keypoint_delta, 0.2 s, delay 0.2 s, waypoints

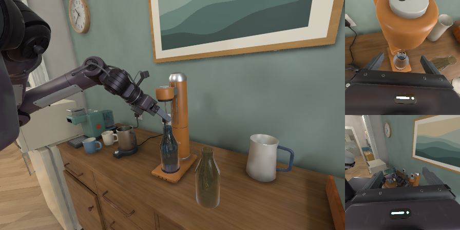R -26 -319 131, -27 7 96, 96 -6 27, 110. L -62 174 593, 57 70 43, 59 0 -80, 104. Camera 452, -2 28 96, 100 7 0

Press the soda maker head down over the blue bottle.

R499500501500500501500499501 L500482503500501498500503498
